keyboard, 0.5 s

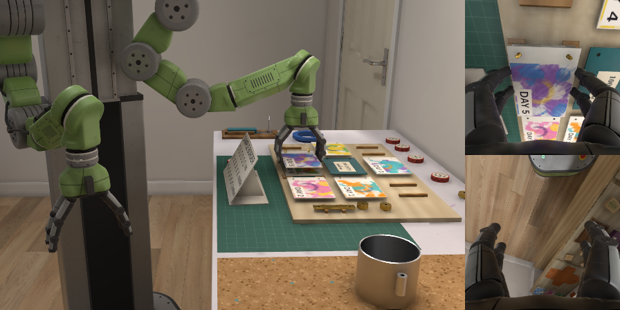R -286 460 907, 0 100 0, 88 0 47, 126, tips 18 -74 147, 18 74 147, -18 74 147, -18 -74 147. L 191 443 1360, 0 100 0, 100 0 4, 95, tips 18 56 147, 18 -55 147, -18 -55 147, -18 56 146. Base. Camera 490, 0 31 95, 100 0 0

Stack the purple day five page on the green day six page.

L> f7 s1 x15
